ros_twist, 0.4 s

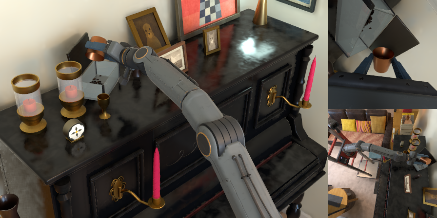R 1008 -168 147, 97 6 -22, 12 67 73, 68. Camera -289 710 967, 60 -56 -57, -68 -73 1

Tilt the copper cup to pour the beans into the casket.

twist: {linear: {x: 0.001, y: 0.002, z: 0.001}, angular: {x: -0.04, y: 0.00, z: 0.01}}
gripper: {position: 0.062}
